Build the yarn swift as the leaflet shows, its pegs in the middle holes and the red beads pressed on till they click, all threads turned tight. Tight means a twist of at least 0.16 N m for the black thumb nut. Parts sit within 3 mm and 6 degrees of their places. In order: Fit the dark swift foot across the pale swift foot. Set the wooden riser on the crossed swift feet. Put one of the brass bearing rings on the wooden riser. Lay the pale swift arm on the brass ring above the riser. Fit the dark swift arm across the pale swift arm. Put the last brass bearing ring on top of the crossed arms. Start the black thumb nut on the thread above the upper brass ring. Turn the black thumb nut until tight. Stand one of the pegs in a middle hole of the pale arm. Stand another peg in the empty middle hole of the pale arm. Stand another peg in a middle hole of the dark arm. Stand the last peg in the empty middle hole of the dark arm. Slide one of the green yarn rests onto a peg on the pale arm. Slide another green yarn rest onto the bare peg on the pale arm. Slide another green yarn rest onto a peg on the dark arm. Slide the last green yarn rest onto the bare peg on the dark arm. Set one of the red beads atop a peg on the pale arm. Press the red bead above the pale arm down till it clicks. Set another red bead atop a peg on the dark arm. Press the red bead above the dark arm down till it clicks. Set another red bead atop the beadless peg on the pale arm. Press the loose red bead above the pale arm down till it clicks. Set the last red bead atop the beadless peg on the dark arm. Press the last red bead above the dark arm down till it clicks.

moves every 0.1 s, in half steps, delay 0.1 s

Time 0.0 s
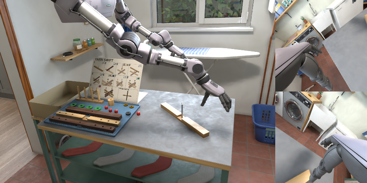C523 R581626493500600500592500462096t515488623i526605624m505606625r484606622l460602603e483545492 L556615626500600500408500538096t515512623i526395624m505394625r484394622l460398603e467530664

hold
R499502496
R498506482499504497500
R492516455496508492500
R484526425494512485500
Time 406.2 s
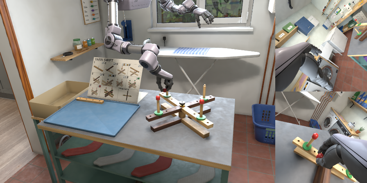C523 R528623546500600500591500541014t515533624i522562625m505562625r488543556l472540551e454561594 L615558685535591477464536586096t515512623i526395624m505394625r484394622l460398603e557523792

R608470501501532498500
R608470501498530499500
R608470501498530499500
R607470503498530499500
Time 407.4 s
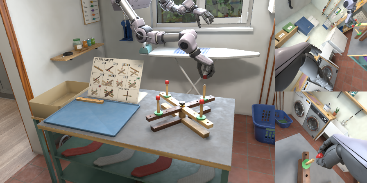C523 R583607547500600500599500487014t515533624i522562625m505562625r488543556l472540551e501554604 L615558685535591477464536586096t515512623i526395624m505394625r484394622l460398603e557523792

hold
R500500500
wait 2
R500516500501500498500
R500530500503500497500
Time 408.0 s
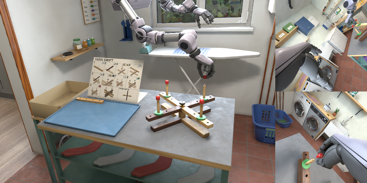C523 R583607547500600500599500487014t515533624i522562625m505562625r488543556l472540551e501554605 L615558685535591477464536586096t515512623i526395624m505394625r484394622l460398603e557523792

R499538502505500498500
R502532501
R502526501501500498500
R500520500
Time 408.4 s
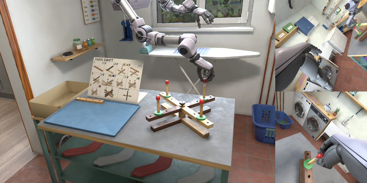C523 R583614548502600502599499487014t515533624i522562625m505562625r488543556l472540551e501553603 L615558685535591477464536586096t515512623i526395624m505394625r484394622l460398603e557523792

R498518499
R500516500
R501510498
R500504500
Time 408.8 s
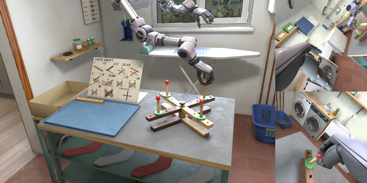C523 R583618548502600502599498487014t515533624i522562625m505562625r488543556l472540551e502553603 L615558685535591477464536586096t515512623i526395624m505394625r484394622l460398603e557523792

hold
hold
hold
Rt501509497i500494498m500495498
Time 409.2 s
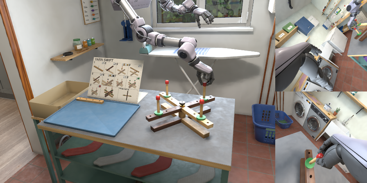C523 R583618548502600502599498487014t515533624i522562625m505562625r488543556l472540551e502552603 L615558685535591477464536586096t515512623i526395624m505394625r484394622l460398603e557523792

Rt500503499i500498499m500498499
Rt500499500i500501500m500501500
hold
Ri500501500m500501500
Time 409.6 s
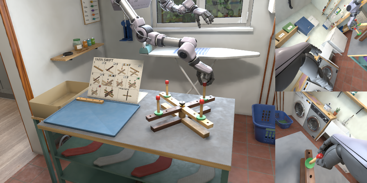C523 R583618548502600502599498487016t515531624i522562625m505563625r488543556l472540551e502553603 L615558685535591477464536586096t515512623i526395624m505394625r484394622l460398603e557523792

Rt500499500i500501500m500501500
Rt500497500i500503500m500503500
Rt500495500i500504500m500504500
Rr500499502l500499502
Rt500498500m500501500r500499505l500499504
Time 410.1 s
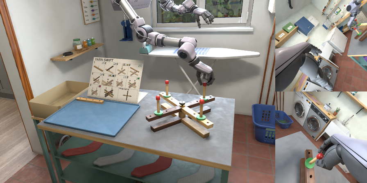C523 R583618548502600502599498487023t515528624i522566625m505567625r488543556l472540551e502553603 L615558685535591477464536586096t515512623i526395624m505394625r484394622l460398603e557523792

R500498500i500501500r500499505l501498505
R500486500499500497500r500499506l500498505
R499472502496500494500r500499505l500499504
R499468502492500493500r500499504l500500503
